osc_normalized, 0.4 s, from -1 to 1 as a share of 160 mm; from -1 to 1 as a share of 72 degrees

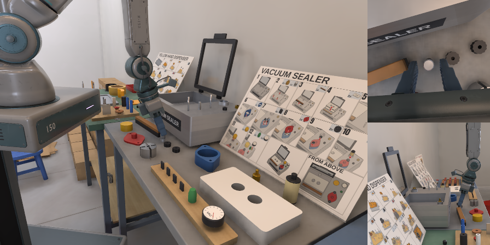R 400 180 44, 29 15 -95, 44 -90 0, 34. Camera 560 -583 337, -10 94 -32, 99 12 3

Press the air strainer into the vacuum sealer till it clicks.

[0.000, 0.003, -0.101, 0.000, 0.000, 0.000, 0.38]
